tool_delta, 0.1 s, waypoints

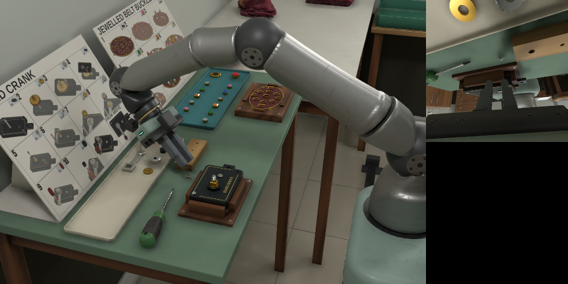R -75 668 1030, 60 70 -39, 54 0 84, 15. Camera 729, -1 52 86, 100 1 0

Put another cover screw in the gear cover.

R515509505484492486500
